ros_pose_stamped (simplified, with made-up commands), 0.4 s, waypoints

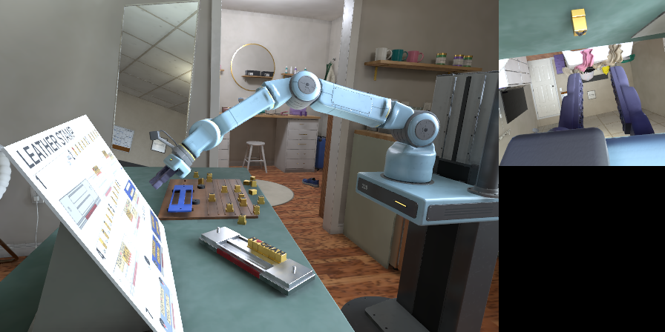R 888 28 81, 74 20 -65, -25 97 1, 27. Base. Camera 842 881 312, -24 -95 -21, -97 24 4
pose: {position: {x: 0.8876, y: 0.0277, z: 0.0814}, orientation: {x: -0.113, y: 0.900, z: 0.057, w: 0.416}}
gripper: {position: 0.0269}
base: {forward: 0.0000, left: 0.0000, turn_left: 0.000}

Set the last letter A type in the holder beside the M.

pose: {position: {x: 0.8965, y: 0.0222, z: 0.0398}, orientation: {x: -0.083, y: 0.897, z: 0.043, w: 0.432}}
base: {forward: -0.0001, left: 0.0003, turn_left: 0.000}
